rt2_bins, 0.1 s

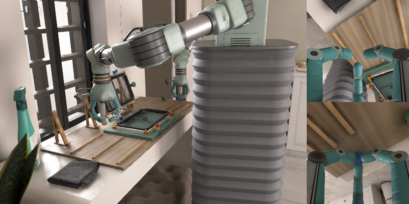R 297 -424 32, 0 0 -100, 13 -99 0, 12, tips 0 -13 132, 13 8 132, -12 7 132. L 487 304 143, 0 0 -100, 97 -25 0, 22, tips 0 19 133, 16 -10 133, -17 -10 133. Base. Camera 114 1224 504, 20 -94 -28, -98 -20 -3

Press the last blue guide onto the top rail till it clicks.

0 133 136 135 128 128 128 239 128 128 128 128 128 128 128 128 128 128 128 128 128 128 128 215 128 128 128 128 128 128 128 128 128 128 128 128
